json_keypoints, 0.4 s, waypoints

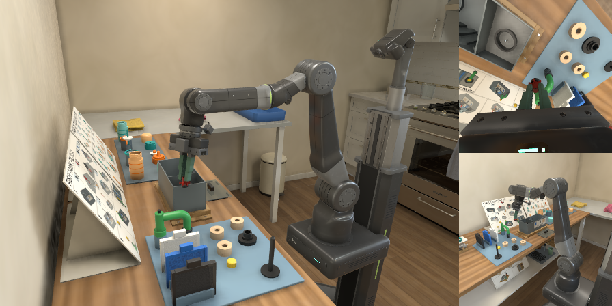R 604 -94 180, 20 13 -97, -54 84 1, 12. Base. Camera 908 745 573, -45 -83 -34, -88 47 3
{"arm": {"points": [580.2, -110.1, 296.4, 612.5, -107.4, 179.7, 595.3, -80.7, 179.9]}, "base": [0.0, 0.0, 0.000]}

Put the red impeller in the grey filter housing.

{"arm": {"points": [557.4, -145.2, 295.0, 586.2, -150.7, 178.2, 583.4, -130.9, 178.3]}, "base": [-0.1, 0.0, 0.000]}
